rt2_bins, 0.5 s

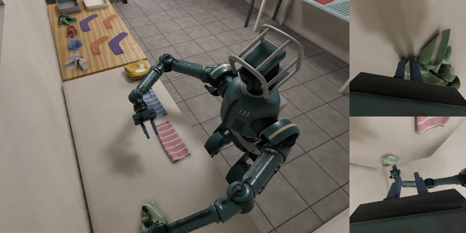R 498 -106 1044, -3 88 -47, -100 -3 1, 34. L 638 300 874, 2 -8 -100, 27 -96 8, 13. Base. Camera 663 458 1879, -29 -57 -77, -90 44 1

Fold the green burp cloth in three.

0 128 128 128 128 128 128 176 129 125 128 128 128 127 255 128 128 128
